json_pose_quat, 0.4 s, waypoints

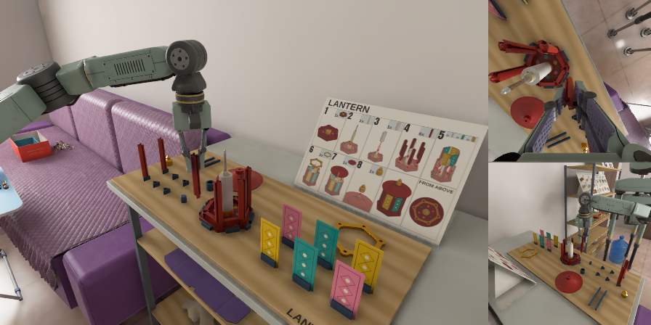R 656 -334 170, 0 1 -100, -64 77 1, 18. Base. Camera 116 -719 480, 82 38 -43, 42 -91 0
{"arm": {"position": [0.656, -0.334, 0.170], "rotation": [0.000, 0.339, -0.941, -0.003], "gripper": 0.018}, "base": [0.000, 0.000, 0.000]}

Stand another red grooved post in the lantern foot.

{"arm": {"position": [0.647, -0.361, 0.150], "rotation": [0.003, 0.335, -0.942, 0.000], "gripper": 0.010}}
